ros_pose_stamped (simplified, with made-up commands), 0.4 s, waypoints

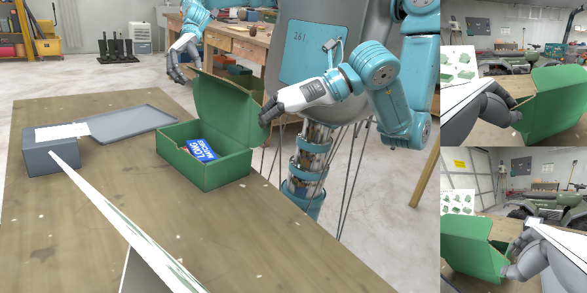R 438 -153 178, 2 67 -75, 100 -8 -5, 32, tips 15 23 125, 21 70 126, 4 70 125. L 450 145 163, 4 -67 -74, -100 -2 -3, 0, tips 15 -39 124, 19 -52 125, 5 -52 125. Base. Camera 916 543 404, -58 -67 -46, -78 63 6
right_pose: {position: {x: 0.4379, y: -0.1525, z: 0.1776}, orientation: {x: -0.693, y: -0.627, z: -0.247, w: 0.257}}
right_gripper: {position: 0.0318}
right_thumb: {thumb_x: 0.0154, thumb_y: 0.0234, thumb_z: 0.1246}
right_index: {index_x: 0.0212, index_y: 0.0703, index_z: 0.1256}
right_middle: {middle_x: 0.0041, middle_y: 0.0701, middle_z: 0.1253}
left_pose: {position: {x: 0.4504, y: 0.1447, z: 0.1625}, orientation: {x: 0.661, y: -0.659, z: 0.267, w: 0.241}}
left_gripper: {position: 0.0000}
left_thumb: {thumb_x: 0.0147, thumb_y: -0.0392, thumb_z: 0.1238}
left_index: {index_x: 0.0189, index_y: -0.0517, index_z: 0.1248}
left_middle: {middle_x: 0.0048, middle_y: -0.0515, middle_z: 0.1250}
base: {forward: 0.0000, left: 0.0000, turn_left: 0.000}

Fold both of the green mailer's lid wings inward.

right_pose: {position: {x: 0.4364, y: -0.1386, z: 0.1624}, orientation: {x: -0.701, y: -0.618, z: -0.233, w: 0.270}}
right_gripper: {position: 0.0317}
right_thumb: {thumb_x: 0.0153, thumb_y: 0.0229, thumb_z: 0.1238}
right_index: {index_x: 0.0211, index_y: 0.0702, index_z: 0.1257}
right_middle: {middle_x: 0.0041, middle_y: 0.0702, middle_z: 0.1253}
left_pose: {position: {x: 0.4505, y: 0.1447, z: 0.1624}, orientation: {x: 0.661, y: -0.659, z: 0.267, w: 0.240}}
left_thumb: {thumb_x: 0.0173, thumb_y: -0.0598, thumb_z: 0.1149}
left_index: {index_x: 0.0195, index_y: -0.0369, index_z: 0.1181}
left_middle: {middle_x: 0.0049, middle_y: -0.0451, middle_z: 0.1217}
